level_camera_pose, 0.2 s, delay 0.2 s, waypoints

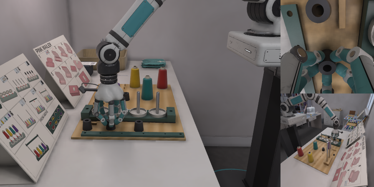R -106 429 864, 0 100 0, 86 0 51, 25, tips 0 -21 146, 20 -6 146, 12 17 147, -13 16 146, -20 -7 146. Base. Camera 471, 0 35 94, 100 -1 0
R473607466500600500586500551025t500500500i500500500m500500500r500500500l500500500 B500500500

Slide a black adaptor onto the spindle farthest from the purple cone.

R482593470500600500586500551011t500511495i486503493m491487492r509488493l515505492
